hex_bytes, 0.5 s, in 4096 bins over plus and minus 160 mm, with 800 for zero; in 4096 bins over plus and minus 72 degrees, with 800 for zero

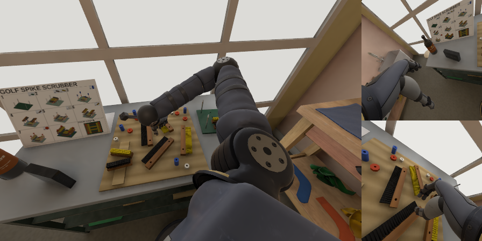R -119 475 416, 1 100 0, 6 0 100, 27, tips 15 25 125, 24 68 125, 7 68 125, -10 40 66, -22 39 59. L -463 141 -108, 0 100 0, 79 0 -61, 96, tips 15 12 123, 21 -106 124, 4 -106 125, -13 -107 122, -28 -104 102. Base. Head -52 44. Camera 603, 0 70 71, 100 0 0

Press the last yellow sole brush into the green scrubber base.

D345508C87FE800839B5D800800800800800800800800800800800800800800800800800800800800800000800800800800800800800800800800800800800800800800800800800800
